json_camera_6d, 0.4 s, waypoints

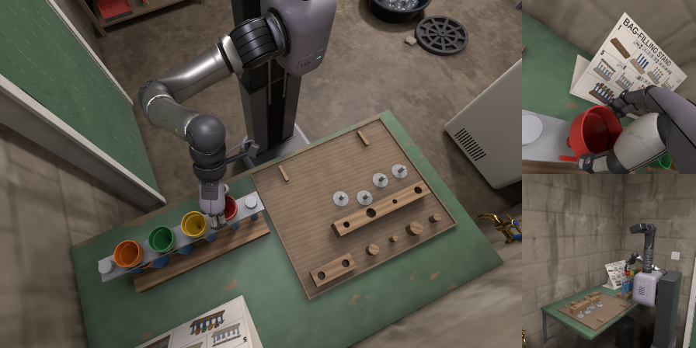R -86 79 621, 6 34 94, -9 94 -33, 51, tips 12 6 105, 20 70 105, 5 70 105, -9 35 47. Base. Camera 869, -3 -36 -93
{"arm": {"position": [-0.086, 0.079, 0.621], "rotation": [0.994, 0.069, -0.087, -0.095, 0.938, -0.333], "gripper": 0.051, "thumb": [0.012, 0.006, 0.105], "index": [0.020, 0.070, 0.105], "middle": [0.005, 0.070, 0.105], "ring": [-0.009, 0.035, 0.047]}, "base": [0.000, 0.000, 0.000]}

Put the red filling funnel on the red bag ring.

{"arm": {"position": [-0.085, 0.083, 0.633], "rotation": [0.994, 0.069, -0.087, -0.094, 0.939, -0.332], "gripper": 0.036, "thumb": [0.014, 0.024, 0.104], "index": [0.019, 0.061, 0.104], "middle": [0.005, 0.062, 0.103], "ring": [-0.009, 0.035, 0.047]}, "base": [0.000, 0.000, 0.000]}
